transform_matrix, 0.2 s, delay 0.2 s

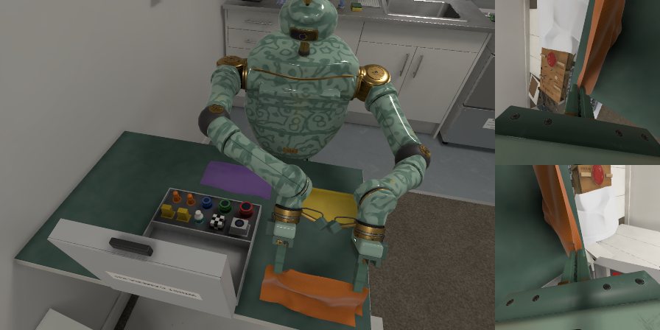R 735 -27 97, 62 -6 -79, 78 -7 62, 2. L 757 160 98, 61 -6 -79, -79 8 -61, 2. Base. Camera 1121 -64 798, -72 -8 -69, -13 99 1
right matrix: 0.093 0.783 0.615 0.735 0.996 -0.069 -0.063 -0.027 -0.007 0.619 -0.786 0.097; gripper: 0.002
left matrix: -0.101 -0.785 0.611 0.757 -0.995 0.080 -0.061 0.160 -0.001 -0.614 -0.789 0.098; gripper: 0.002
base: 0.000 0.000 0.000

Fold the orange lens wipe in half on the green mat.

right matrix: 0.093 0.843 0.530 0.685 0.996 -0.074 -0.057 -0.023 -0.008 0.533 -0.846 0.090; gripper: 0.000
left matrix: -0.100 -0.845 0.526 0.707 -0.995 0.084 -0.054 0.165 0.001 -0.529 -0.849 0.091; gripper: 0.000
